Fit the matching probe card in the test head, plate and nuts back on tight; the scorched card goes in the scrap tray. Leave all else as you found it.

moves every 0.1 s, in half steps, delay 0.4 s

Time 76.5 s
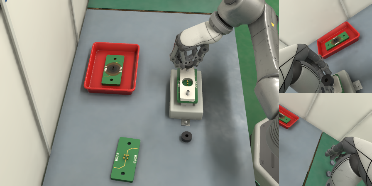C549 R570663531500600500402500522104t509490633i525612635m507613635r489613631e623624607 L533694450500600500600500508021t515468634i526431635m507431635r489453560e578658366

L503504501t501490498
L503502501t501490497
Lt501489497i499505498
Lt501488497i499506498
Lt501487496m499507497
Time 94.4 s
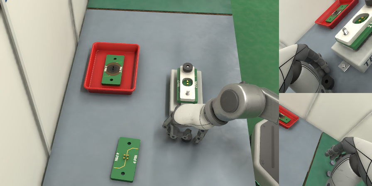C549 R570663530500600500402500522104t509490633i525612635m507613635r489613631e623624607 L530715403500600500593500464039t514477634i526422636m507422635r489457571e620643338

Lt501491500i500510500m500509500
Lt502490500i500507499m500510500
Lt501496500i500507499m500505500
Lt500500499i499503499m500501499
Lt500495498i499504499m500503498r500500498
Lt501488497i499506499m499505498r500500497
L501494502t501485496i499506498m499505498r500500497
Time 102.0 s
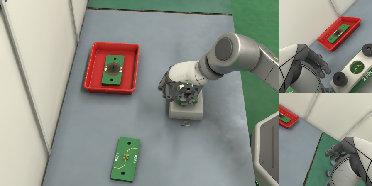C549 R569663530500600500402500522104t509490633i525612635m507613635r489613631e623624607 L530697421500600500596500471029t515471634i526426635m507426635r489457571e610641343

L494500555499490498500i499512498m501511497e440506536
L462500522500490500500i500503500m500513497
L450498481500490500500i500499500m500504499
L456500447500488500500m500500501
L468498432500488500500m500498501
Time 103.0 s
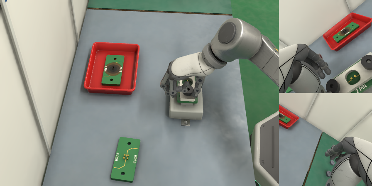C549 R570663531500600500402500522104t509490633i525612635m507613635r489613631e623624607 L526697422500600500600500492033t514476635i526427635m507427636r489457572e603642346

L520498578500490500500t500502501e431504545
L507500578499490498500t500501500i500512499
L482500551499492498500i499511499m501510498
L459500511499490498500i500502500m501513497
L457498466502488499500i500499500m500504499
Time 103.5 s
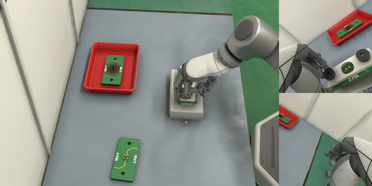C549 R569663530500600500402500522104t509490633i525612635m507613635r489613631e623624607 L535697429499600500600501504038t515472634i526419636m505417637r489457572e600642348

L472500439502488499500m501500500
L488498426501490502500m500498500
L501496427499488503500
L532498461498488501500t502488499
L559498505498490501500
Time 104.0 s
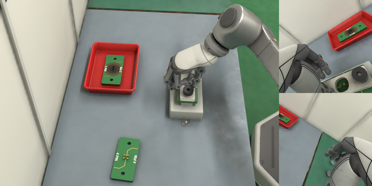C549 R570663531500600500402500522104t509490633i525612635m507613635r489613631e623624607 L528697429501600500599499513035t514479635i525427635m507428635r489457572e595643352

L551498545498490501500t500499500e473494521
L523498569500488500500
L501498582499488498500
L489500576499490498500t500501500i501511498
L473500545500492500500i500510498m501510498
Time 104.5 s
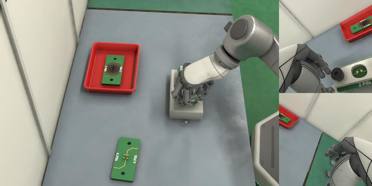C549 R570663530500600500402500522104t509490633i525612635m507613635r489613631e623624607 L535697423499600500597501524029t515471634i525424636m507426635r489457572e600642348

L458498500500490500500i500502500m500512498
L469498456502490499500i500499500m500503499
L490500432500490500500m500500501
L505498423501488502500i500499500
L518498431498488501500m500499500
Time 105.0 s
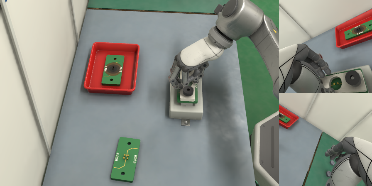C549 R570663531500600500402500522104t509490633i525612635m507613635r489613631e623624607 L529697435500600499594500534028t515472634i526428635m507427635r489457572e586643359

L541498472500488500500t502488499
L557498512500490500500
L544496521498494501500t500499500
hold
hold
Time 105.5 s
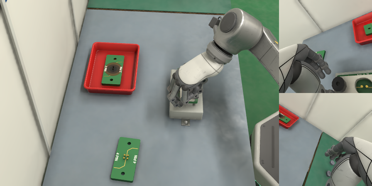C549 R570663530500600500402500522104t509490633i525612635m507613635r489613631e623624607 L532697420500600500590500544030t515473634i526426635m507427635r489457572e596642351

Lt500501500
L501498509
L498498536e468498527
L492498562e445500547
L483498577e436504559
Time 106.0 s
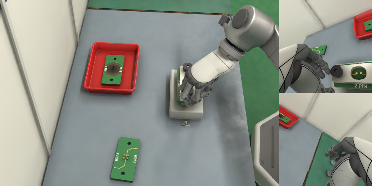C549 R570663530500600500402500522104t509490633i525612635m507613635r489613631e623624607 L537697422500600500589500546029t515472634i526426635m507426635r489457572e596642351

L477500572i500512499
L467500537i499510499m501510499
L460498491i500502500m500513498
L475498449i500499500m500503499
L498498431i500498500
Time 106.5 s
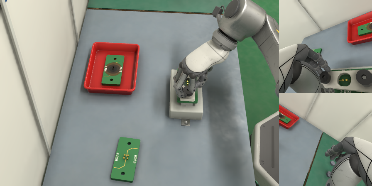C549 R569663530500600500402500522104t509490633i525612635m507613635r489613631e623624607 L533697434500600499588500547035t515472634i526425635m507417637r489457572e584642362

L514498425m500498500
L521498432
L538500471t502488499
L550500516t501494499
L528498551t500499500
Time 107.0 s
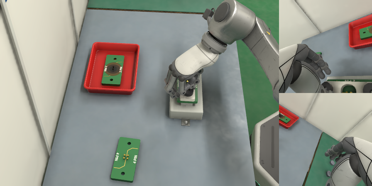C549 R570663531500600500402500522104t509490633i525612635m507613635r489613631e623624607 L529697425500600500589500546039t513482635i526427635m507427635r489457572e591643355

L497496566e445500547
L478498571
L475498566t500501500i500507499
L471498535
L471498496i500501500m501507499
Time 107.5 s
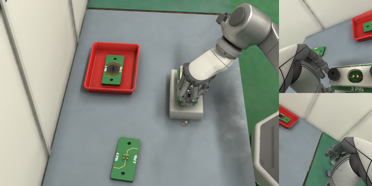C549 R570663530500600500402500522104t509490633i525612635m507613635r489613631e623624607 L534697427499600500588501547032t515472634i526420636m507426635r489457572e590642356

L484498455i500499500m500502500
L499498432m500500501
L512498426m500499500
L521498432
L539500468t502487499
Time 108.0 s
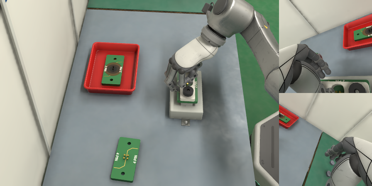C549 R570663531500600500402500522104t509490633i525612635m507613635r489613631e623624607 L527697431500600499589500546029t515472634i526427635m507427635r489457572e585643360

L550500516t501494499
L528498551t500499500e467496530
L496496558
L477498533
L477498509t500501500i501507499
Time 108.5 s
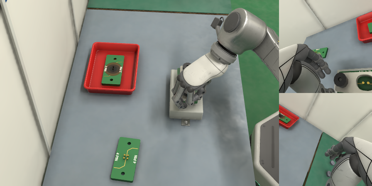C549 R570663530500600500402500522104t509490633i525612635m507613635r489613631e623624607 L535697421500600500589500546029t515471634i526426635m507426635r489457572e595642352

L488498496i500504500
Li500501500
hold
hold
L501500502500504500500t500498500i500502500m500502500
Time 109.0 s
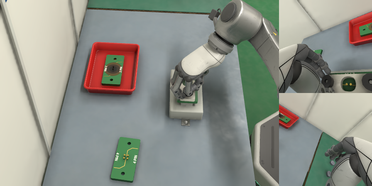C549 R570663531500600500402500522104t509490633i525612635m507613635r489613631e623624607 L531697428500600500589500546030t515472634i526427635m507426635r489457572e589642357

L501500502500506500500t501495500i500504500m500505500
L503500501500506500500i500504500m500505500
Lt500501500i500504500m500505500
L502498499500502500500i500504500m500505500
L500498500500506500500t501492498i499502499m500503498r500500499
L501498502500522500500t502479494i498507497m499508496r500500497
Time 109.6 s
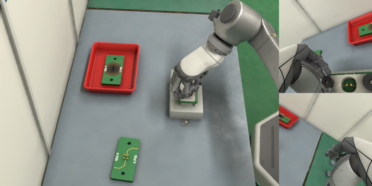C549 R570663531500600500402500522104t509490633i525612635m507613635r489613631e623624607 L531697428500600500590500544026t515471634i526430635m507429635r489457572e590643356

L504498502500540500500t504467488i498512495m499513493
L503498501501560502500t504466487i498514495m499514494r500500497
L500498500503576501500t503468488i498515495r500500497
L500496500502584499500t503469488m500514494r500500497
L500496500500584500500t503469488r500500497
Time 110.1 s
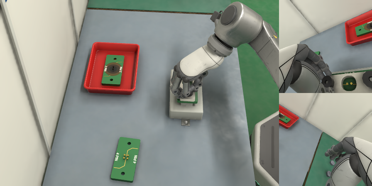C549 R570663531500600500402500522104t509490633i525612635m507613635r489613631e623624607 L531697428501600499594500533020t515469634i525433635m506433635r489457570e593643353

L500498500501586502500t502469488r500499497
L501496502503586501500t502469488m500513494r500499497e525484490
L501496502503586501500t502469488r500499497
L499496503503580501500t502469488m500512495
L501496504503552501500t502469488i498516494r500499498
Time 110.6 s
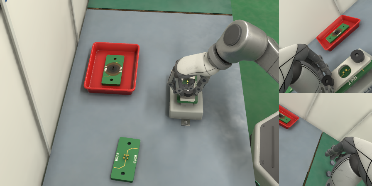C549 R570663530500600500402500522104t509490633i525612635m507613635r489613631e623624607 L531698428501600498594499466018t516468634i525433635m506434634r489457565e606642345

L505496507502522499500t502469488i498518494m501510496
L507496507500506500500t501469488m500507497r500498499
Lt501469487m500507496
L507496507t501476491i498513495m500505497
Lt500492498i499505499m500502499r500501500
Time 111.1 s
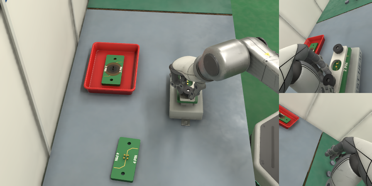C549 R569663530500600500402500522104t509490633i525612635m507613635r489613631e623624607 L530698427500600500558500418017t516468634i526432635m506438633r489455561e607640345

L507494507t500501500i499500500m501500500
Li500499500m500499500
L506490505t500500499
L505476504t500499500i500499500m500500499
L505458504t500500499i500497500m500499499
L508444502t499504500i500493500m501491500r500501503
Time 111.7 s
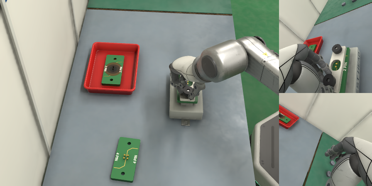C549 R570663530500600500402500522104t509490633i525612635m507613635r489613631e623624607 L531697427500600500557500418020t515470634i526431635m506436634r489454560e607640345

L510438500t499508500i500490500m501487501r500501506
L517436500t498510500i500489500m501486501r500502507
L523436501t498510500i500490500m500488501r500501506
L533434502t499506500i500495500r500501505
L537432501r500500503
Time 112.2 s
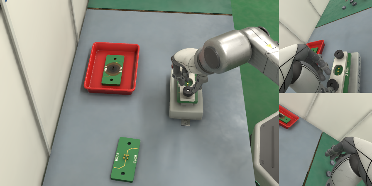C549 R570663531500600500402500522104t509490633i525612635m507613635r489613631e623624607 L532690428500600500557500418026t515472633i526427635m506432634r489455561e608638345

L534442501r500500502
L524456500
L514474500
L506490501
hold
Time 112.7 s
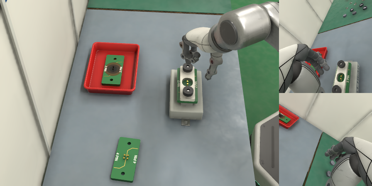C549 R570663530500600500402500522104t509490633i525612635m507613635r489613631e623624607 L539672428499600500557500418053t513484634i526415635m507415635r489457571e613633344

hold
hold
hold
hold
hold
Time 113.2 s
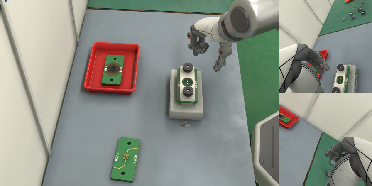C549 R570663530500600500402500522104t509490633i525612635m507613635r489613631e623624607 L541667428500600500557500418053t513484634i526415635m507414635r489457571e614633343

hold
hold
hold
hold
hold
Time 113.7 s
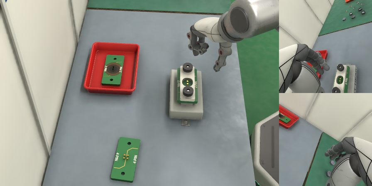C549 R570663530500600500402500522104t509490633i525612635m507613635r489613631e623624607 L541667428500600500557500418053t513484634i526415635m507414635r489457571e614633343

hold
hold
hold
hold
hold
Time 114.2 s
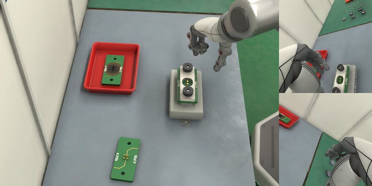C549 R570663530500600500402500522104t509490633i525612635m507613635r489613631e623624607 L541667428500600500557500418053t513484634i526415635m507414635r489457571e614633343

done
